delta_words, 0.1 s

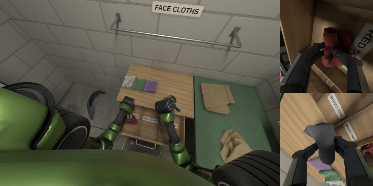R 217 711 296, 17 97 17, -68 24 -69, 13, tips 0 -17 145, 12 12 147, -12 13 147. L -89 910 243, -2 80 -60, 2 60 80, 9, tips 0 19 143, 12 -8 149, -12 -7 148. Base. Head 14 60. Camera 1637, 0 87 50, 100 0 0

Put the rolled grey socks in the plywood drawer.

R right 0 tipaway 0 close 13t500518492i500485494m500486494 L down 6 away 10 tipaway 3 close 9t500483494i500519491m500517492
